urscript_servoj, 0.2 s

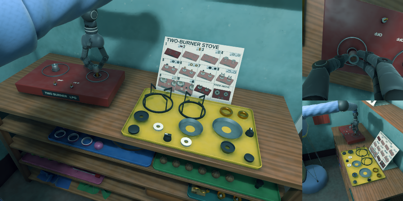R joints 99 14 -114 84 -69 11 53, 837 12 145, -1 0 -100, -30 96 0, 21, tips 0 -22 177, 15 21 178, -15 21 178. Torso joints 751. Base. Camera 13 -562 677, 75 24 -61, 33 -94 5
servoj([1.7301, 0.2357, -1.9949, 1.4637, -1.2004, 0.1943, 0.9319])
rq_move(220)
set_thumb([0.000, -0.022, 0.177])
set_index([0.015, 0.021, 0.178])
set_middle([-0.015, 0.021, 0.178])
set_torso([0.751])
set_base([0.000, 0.000, 0.0000])

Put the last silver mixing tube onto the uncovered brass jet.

servoj([1.7090, 0.2430, -1.9966, 1.4438, -1.1854, 0.2001, 0.9089])
rq_move(244)
set_thumb([0.000, -0.012, 0.173])
set_index([0.015, 0.014, 0.176])
set_middle([-0.015, 0.013, 0.175])
set_base([0.000, 0.000, 0.0001])
